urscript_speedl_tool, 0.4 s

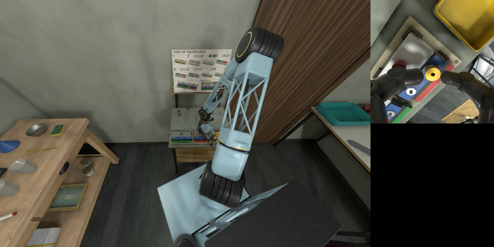R 163 887 575, 7 99 -9, 63 -11 -77, 24, tips 0 -25 158, 30 112 167, 0 22 160, -30 113 166. Camera 936, 0 78 63, 100 0 0

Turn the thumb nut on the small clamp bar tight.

speedl(in_tool([-0.001, 0.005, 0.002, 0.01, 0.20, -1.78]), a=5)
rq_move(214)
set_thumb([0.000, 0.000, 0.000])
set_index([0.000, 0.018, -0.015])
set_middle([0.000, 0.000, 0.000])
set_ring([0.000, 0.018, -0.015])
